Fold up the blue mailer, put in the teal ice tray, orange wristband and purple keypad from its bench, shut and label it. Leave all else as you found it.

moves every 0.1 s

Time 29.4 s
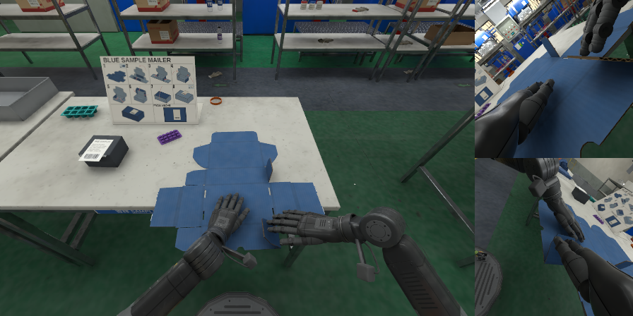C547 R548645299490599495412494547029t556604574i527643597m505654602r482645597l460623585e604619225 L496659319506597523473523407027t555396574i527360600m505349604r482357599l460376584e426633236 E500546

R527467501505505498500 L501477505m500511510r500499499
R513466510511501496500e509493501 L494475503497502500500i500496496m500505504r500498498
R491478516513506496500e492507504 L478467504497509500500i501494494m500494495
R471492517512512497500m500500499e475519503 L464462505496516501500m500491492
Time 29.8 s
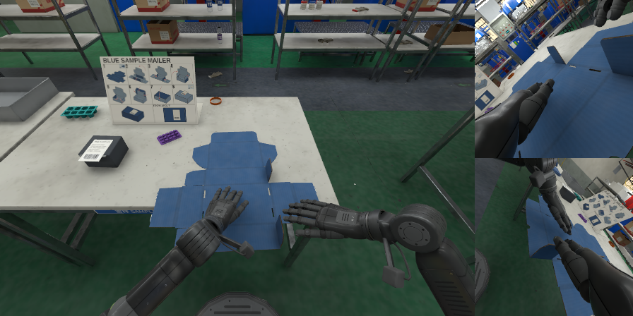C547 R554634302493599508416490553028t556604574i527643597m505653602r482645597l460623585e606617223 L492648321506598518468519407023t555396574i526359600m505358613r482356598l460376584e423632243 E500546

R461499517511515498500e464525503 L457461506496519502500m500491492
R459503517511516498500e456526500 L455466510496519502500i500499499m500493493
R461507517511515497500m500501500e450525496 L454476516497519502500m500496495
R463510517513514496500 L452485522497518501500m500497496
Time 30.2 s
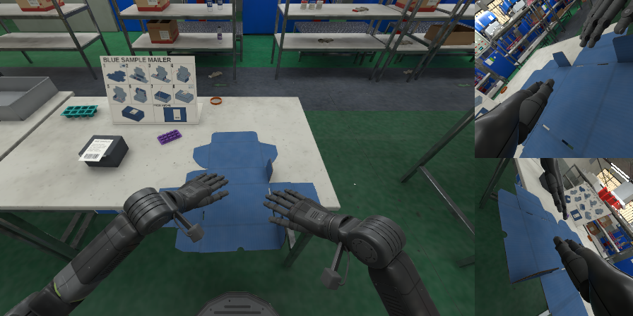C547 R538635309500597524429484568029t556604574i527643597m505653601r482645597l460623585e590628223 L475635324507599512443514419029t555396574i527356597m505347603r482355598l460376584e401619254 E500546

R464514518514512494500 L450491526497517501500
R465516518514511493500e457510489 L450493528498517501500m500498497
R467518518514511492500e469506495 L451494528498517501500
R468519517515511492500e474504498 L451496528498517501500
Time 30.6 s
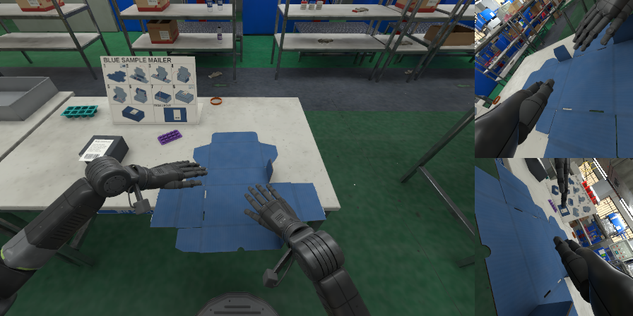C547 R526640316512591539438476575029t556604574i527643597m505654602r482645597l460623585e571633220 L456632334507599508427510433029t555396574i527356597m505348605r482355598l460376584e386604258 E500546

R468521518515511492500e473504501 L452500527498517501500
R472524515513509493500e479503505 L454508526497515501500
R482531510508505495500e497502508 L458522524496513500500
R493530504504502498500e510500509 L463533523496511500500
